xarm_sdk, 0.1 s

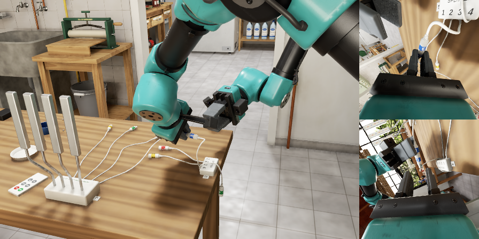R 600 -107 942, 21 94 -29, -16 -25 -95, 31. L 659 -41 927, 10 -68 -73, 9 74 -67, 10. Camera 262 595 1300, 48 -77 -41, -86 -52 -4
right.set_servo_cartesian([600.3, -107.1, 941.9, -106.7, 5.8, -14.3])
right.set_gripper_position(276)
left.set_servo_cartesian([658.8, -41.4, 926.5, -137.3, 7.9, -179.7])
left.set_gripper_position(88)

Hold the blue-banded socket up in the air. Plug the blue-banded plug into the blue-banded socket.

right.set_servo_cartesian([598.4, -146.7, 953.5, -114.5, 5.5, -14.6])
right.set_gripper_position(290)
left.set_servo_cartesian([649.8, -49.6, 925.1, -141.9, 8.8, -178.3])
left.set_gripper_position(3)
